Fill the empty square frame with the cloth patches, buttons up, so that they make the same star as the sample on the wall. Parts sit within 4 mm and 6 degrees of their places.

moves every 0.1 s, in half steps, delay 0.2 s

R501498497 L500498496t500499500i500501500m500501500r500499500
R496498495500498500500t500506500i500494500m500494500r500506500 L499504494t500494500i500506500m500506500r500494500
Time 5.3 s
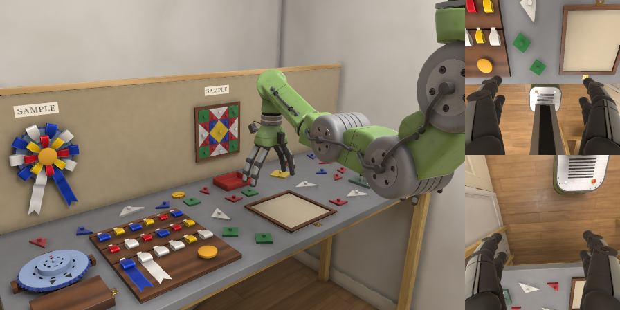C518 R645616513500600500419500441126t518426647i518574647m482574647r482426647e657570438 L526597501500600500581500559126t518574647i518426647m482426647r482574647e554550431

R489498496500492500500t500512500i500489500m500489500r500511500 L500512491500498500500t500488500i500512500m500512500r500488500
R470502492500478500500t500511500i500489500m500489500r500511500 L498524477500496500500t500489500i500511500m500511500r500489500
R445504487500460500500t500509499i500490499m500490499r500510499e490512503 L494538456500492500500t500491500i500511500m500511500r500489500e500520487
R417506480500440500500t500506500i500489500m500489500r500511500e493510503 L492550433500486500500t500494500i500511500m500511500r500489500e507558446
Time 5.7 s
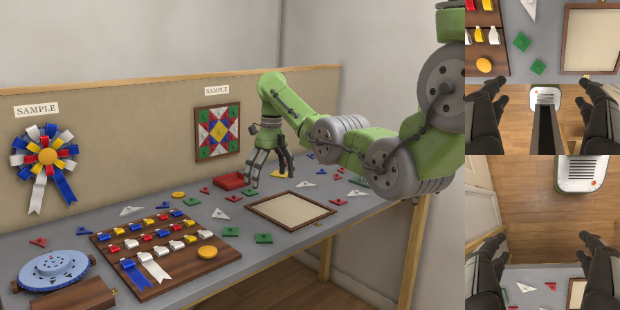C518 R643616513500600500422500437114t518435647i518565647m482565647r482435647e656569438 L526599500500600500580500560113t518565647i518435647m482435647r482565647e554551430

R395508475501422502500t500505500i500489500m500489500r500511500 L489560412503482501500t500495500i500511500m500511500r500489500
R384510472501412502500t500505500i500488500m500488500r500512500 L486566402502480499500t500495500i500511500m500511500r500489500
R381512471501408502500t500507500i500489500m500489500r500511500 L488564401500480500500t500493500i500511500m500511500r500489500
R383516470500408500500t500508500i500489500m500489500r500511500 L490562414498482501500t500492500i500511500m500511500r500489500
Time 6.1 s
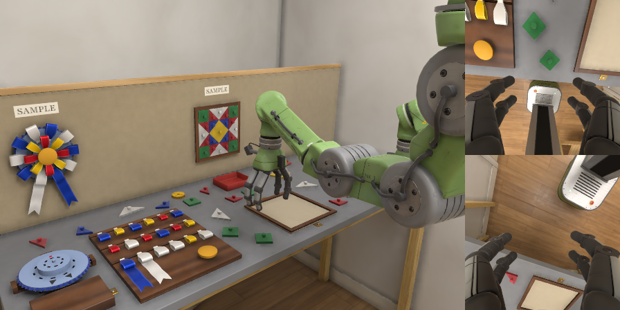C518 R624618509500600500461500408092t518444647i518552647m482552647r482448647e654571439 L524611485500600501573500568092t518556647i518448647m482448647r482552647e556563418

R386516471501408502500t500508500i500488500m500488500r500512500 L492556433497484499500t500492500i500511500m500511500r500488500
R389516473499408503500t500509500i500488500m500488500r500512500 L496544455497490499500t500492500i500512500m500512500r500488500
R392516474499408503500t500509500i500488500m500488500r500512500 L498530477500496500500t500491500i500512500m500512500r500488500
R395514475501408502500t500509500i500488500m500488500r500512500 L499516489500498500500t500491500i500512500m500512500r500488500
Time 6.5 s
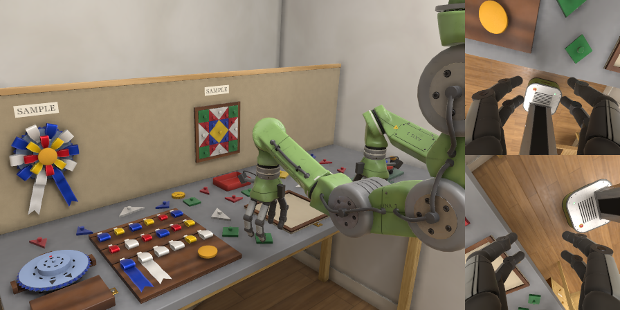C518 R598622503501600500530500405069t518453647i518538647m482538647r482462647e646570443 L522624468500600500564500577069t518547647i518462647m482462647r482538647e559575403

R397514476501410502500t500511500i500495500m500495500r500505500 Lt500489500i500506500m500506500r500494500
R409512477499420503500t500512500i500495500m500495500r500505500 Lt500488500i500505500m500505500r500495500
R425508483500432504500t500512500 Lt500488500
R450506489500452504500t500502499i500493498m500493498r500507498 Lt500497499i500507498m500507498r500493498
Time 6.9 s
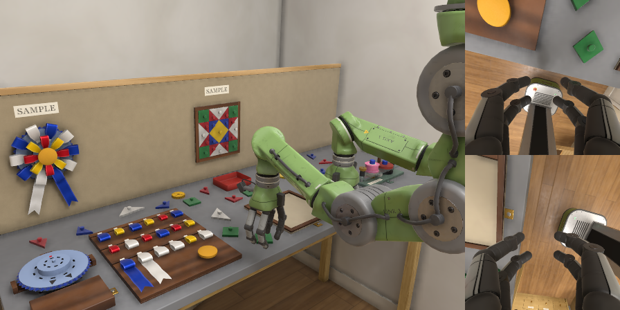C518 R575625498502600500583499445045t518466647i518527647m482527647r482473647e635568447 L521627466500600500563500578045t518534647i518473647m482473647r482526647e560577400

R476504496501476502500t500505498i500488497m500488497r500512497 Lt500495498i500512497m500512497r500488497
R493502499501490502500t500502500i500498500m500498500r500502500 Lt500497499i500502499m500502499r500498499
Rt500507499i500496499m500496499r500504499 Lt500497500i500496501m500496501r500504501
R502498499t500501501i500506502m500506502r500494502
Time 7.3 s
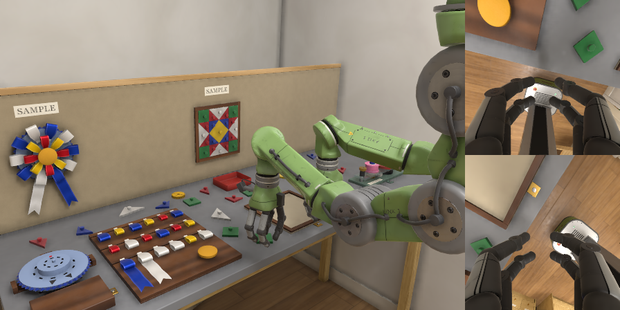C518 R565627496501600500596499472028t518474646i518518645m482518645r482482645e627566450 L521627466500600500563500578027t518525646i518482645m482482645r482518645e560577400

Rr500495501 Lt500500501
Ri500505501m500505501
hold
hold
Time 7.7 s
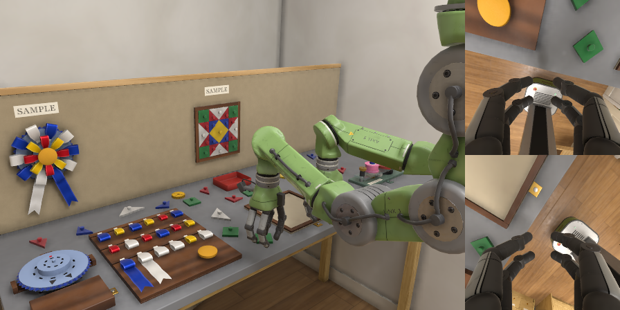C518 R565627496500600500596500473030t518476646i518522647m482522647r482478646e627566450 L521627466500600500563500578031t518524646i518477646m482477646r482523646e560577400

R504498498
L503496496
hold
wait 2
B502501499
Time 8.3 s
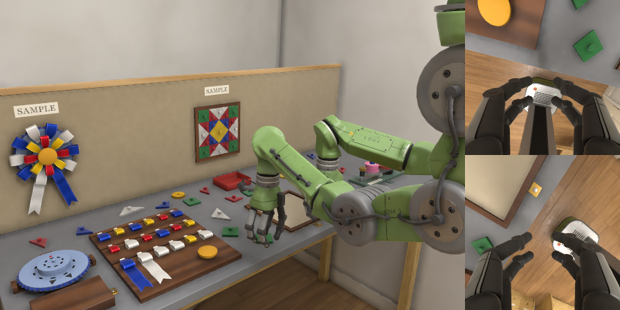C518 R566627496500600500596500472031t518476647i518524646m482524646r482476646e628566450 L521627466500600500563500578031t518524647i518476646m482476646r482523646e560577400

B507502498
L500500500 B513503496
B520505494
B527507492
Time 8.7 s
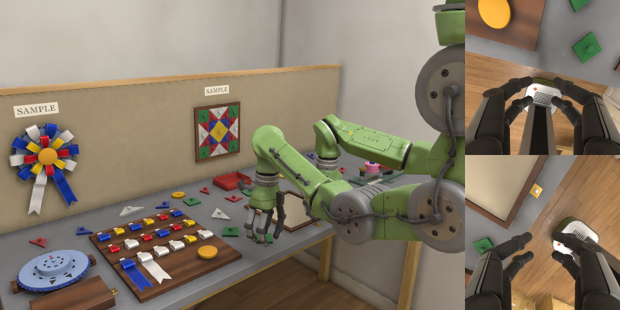C518 R565627497500600500596500472031t518476647i518524646m482524646r482476646e627566450 L521627467500600500563500578031t518524647i518476646m482476646r482523646e559577401

B533509490
B538510489
B542512487
B546513486
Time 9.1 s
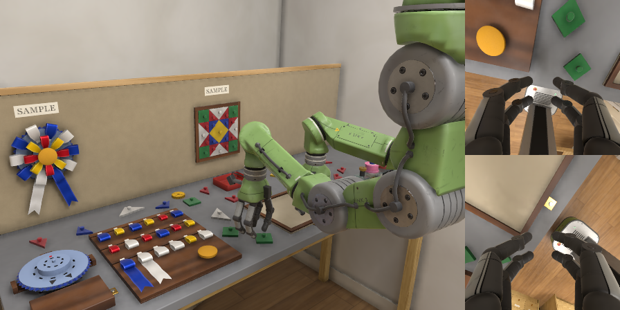C518 R558627508500600500595500470031t518476647i518524646m482524646r482476646e619566458 L513627479500600500565500576031t518524647i518476646m482476646r482523646e550577410

B549513485
B552513485
R502500499 B554514484
B555514483
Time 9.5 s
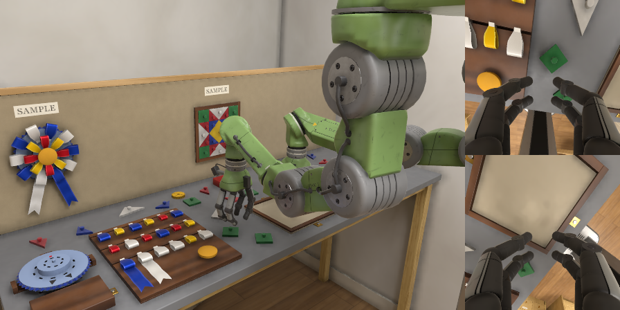C518 R547627524500600500594500465031t518476647i518524646m482524646r482476646e607566471 L500627497500600500568500573031t518524647i518476646m482476646r482523646e536577427

B555514483
B554514484
B552514484
B549513485
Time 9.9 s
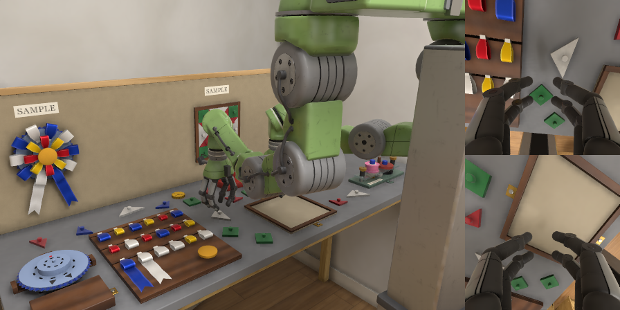C518 R535627544500600500592500461031t518476647i518524646m482524646r482476646e592567488 L487627520500600500572500569031t518524647i518476646m482476646r482523646e519577447

B546512486
B542511487
B537510489
B532509491
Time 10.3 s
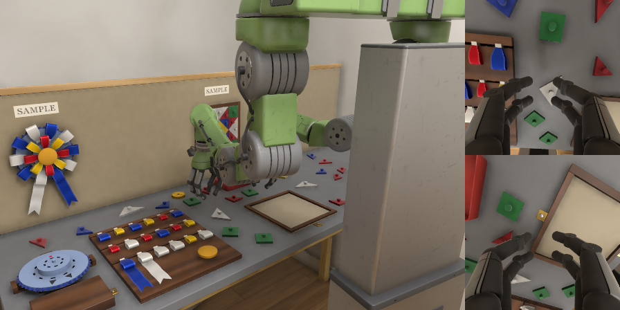C518 R525627562500600500590500457031t518476647i518524646m482524646r482476646e580567504 L477627540500600500575500566031t518524647i518476646m482476646r482523646e505577466

B526507492
B520505493
B513504496
B507502498
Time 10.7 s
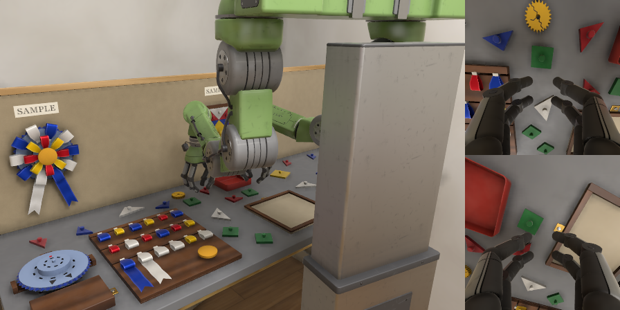C518 R520627574500600500589500454031t518476647i518524646m482524646r482476646e572567515 L470627553500600500577500564031t518524647i518476646m482476646r482523646e496577480

hold
hold
hold
hold
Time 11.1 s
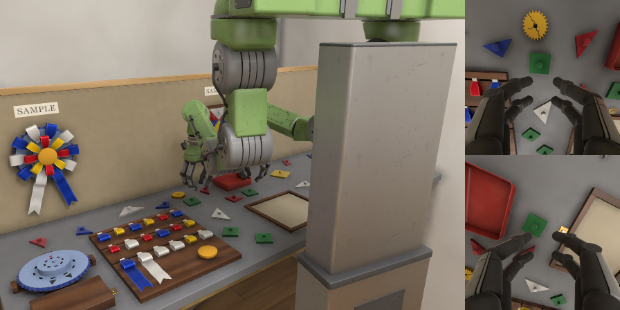C518 R519627576500600500589500454031t518476647i518524646m482524646r482476646e570567518 L469627556500600500577500563031t518524647i518476646m482476646r482523646e494577483

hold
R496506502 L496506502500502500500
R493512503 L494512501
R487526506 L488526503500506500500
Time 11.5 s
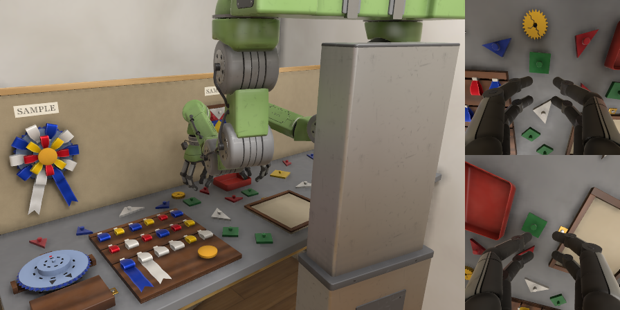C518 R519627576500600500589500454031t518476647i518524646m482524646r482476646e570567518 L469627556500600500577500563031t518524647i518476646m482476646r482523646e494577483

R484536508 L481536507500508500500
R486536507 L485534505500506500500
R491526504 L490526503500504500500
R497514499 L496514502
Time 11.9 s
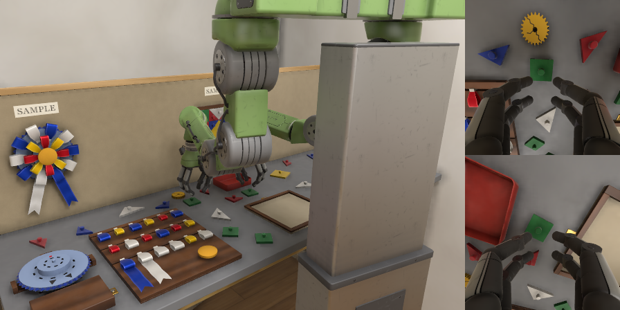C518 R516634578500600500589500454031t518476647i518524646m482524646r482476646e568568520 L466634557500600499580500560031t518524647i518476646m482476646r482523646e493578485

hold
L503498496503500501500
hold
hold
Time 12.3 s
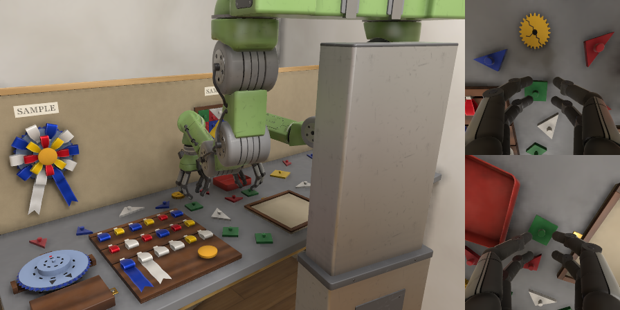C518 R515636578500600500589500454031t518476647i518524646m482524646r482476646e567569521 L465636558501600500581500559031t518524647i518476646m482476646r482523646e492579486

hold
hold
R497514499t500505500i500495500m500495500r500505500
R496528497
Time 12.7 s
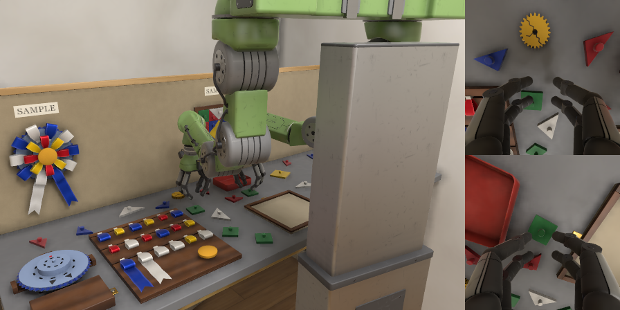C518 R515636578500600500589500454031t518476647i518524646m482524646r482476646e567569521 L465636558500600500581499559031t518524647i518476646m482476646r482523646e492579485

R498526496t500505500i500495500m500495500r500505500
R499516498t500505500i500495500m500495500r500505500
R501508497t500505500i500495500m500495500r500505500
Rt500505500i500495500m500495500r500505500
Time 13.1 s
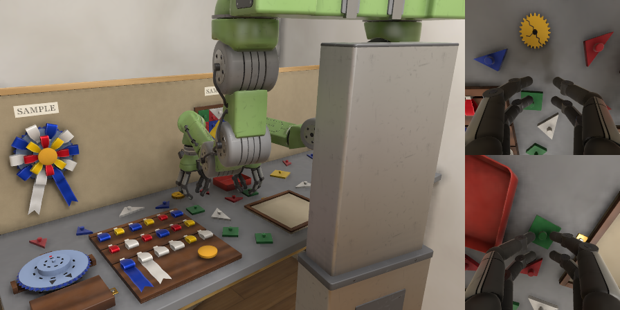C518 R514641578500600500589500454021t518482647i518519646m482519646r482481647e566571521 L465636558500600500581500559031t518524647i518476646m482476646r482523646e492579485

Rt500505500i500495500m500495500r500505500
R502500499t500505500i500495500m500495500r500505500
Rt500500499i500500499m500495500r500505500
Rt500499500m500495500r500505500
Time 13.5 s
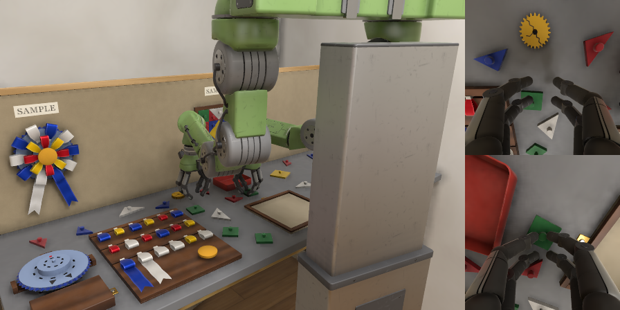C518 R514642578500600500589500454011t518487647i518514647m482513647r482487647e566571521 L465636558500600500581500559031t518524647i518476646m482476646r482523646e492579485

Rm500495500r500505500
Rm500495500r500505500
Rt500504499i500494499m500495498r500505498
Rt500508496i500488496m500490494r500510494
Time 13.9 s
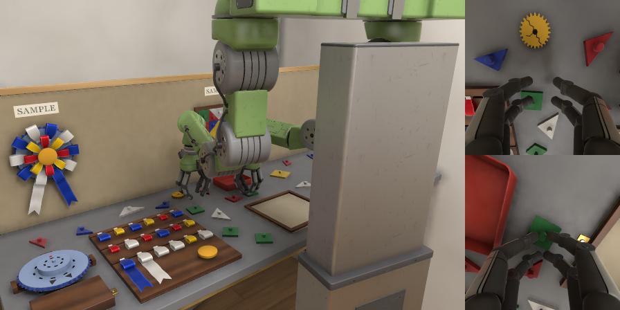C518 R514642578500600500589500454012t518487647i518515646m482507647r482493647e566571521 L465636558500600500581500559031t518524647i518476646m482476646r482523646e492579485

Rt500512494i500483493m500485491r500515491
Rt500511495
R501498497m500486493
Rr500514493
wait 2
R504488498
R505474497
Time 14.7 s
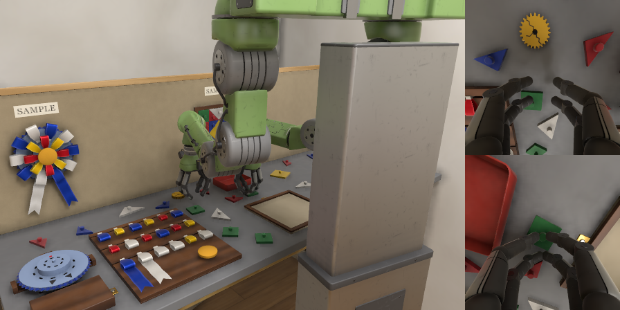C518 R514642578500600500589500454008t518489646i518513646m482505645r482495645e566571521 L465636558500600500581500559031t518524647i518476646m482476646r482523646e492579485

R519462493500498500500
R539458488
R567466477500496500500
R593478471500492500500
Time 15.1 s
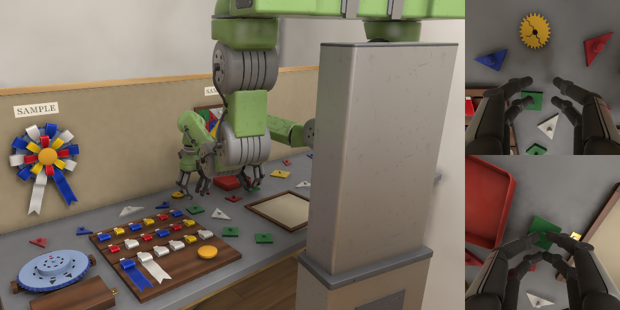C518 R517636577500600500589500454008t518489646i518513646m482505645r482495645e568570520 L465636558500600500581499559031t518524647i518476646m482476646r482523646e492579485

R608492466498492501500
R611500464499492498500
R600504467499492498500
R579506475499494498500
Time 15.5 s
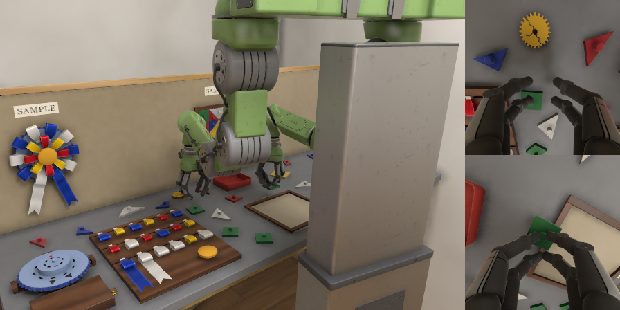C518 R537633571499600500591501459008t518489646i518513646m482505645r482495645e581571509 L465636558500600500581499559031t518524647i518476646m482476646r482523646e492579485

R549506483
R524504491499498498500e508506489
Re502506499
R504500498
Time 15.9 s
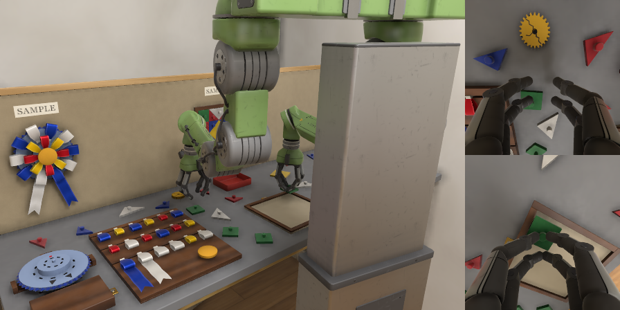C518 R551634566499600500593501462008t518489646i518513646m482505645r482495645e590572499 L465636558500600500581500559031t518524647i518476646m482476646r482523646e492579485

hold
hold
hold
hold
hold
